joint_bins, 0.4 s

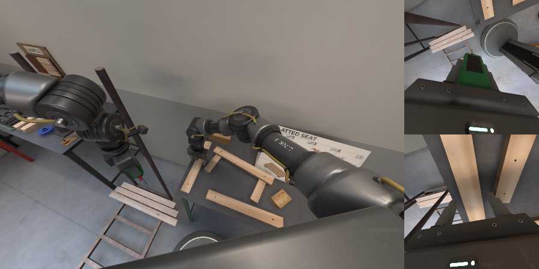R joints 75 -2 -118 56 -59 2 3, 558 -65 43, 0 0 -100, -52 -85 0, 72. L joints 114 27 -111 133 -69 9 129, 399 185 331, 0 0 -100, -90 -43 0, 42. Torso joints 896. Base. Camera 129 -14 770, 66 -12 -75, -17 -98 0

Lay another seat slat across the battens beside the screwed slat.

118 122 123 108 135 132 120 168 128 128 128 127 128 128 128 74 128 128 128 128
